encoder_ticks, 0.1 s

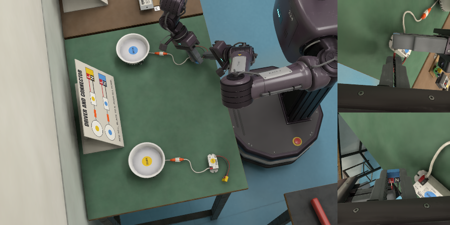R joints 94 34 -125 91 -39 44 -63, 409 -59 45, -44 55 -71, 44 -55 -71, 19. L joints 99 9 -134 124 -17 -53 38, 370 -72 49, 53 -48 -70, 44 -55 71, 2. Torso joints 733. Base. Camera 646 776 1735, -5 -35 -93, -98 18 -2
3116,2434,626,3087,1609,2551,1327,19,3173,2156,522,3462,1853,1446,2480,2,733,0,0,2048

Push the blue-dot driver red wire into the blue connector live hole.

3116,2438,625,3092,1609,2549,1326,0,3173,2157,522,3461,1851,1443,2480,0,733,0,0,2048
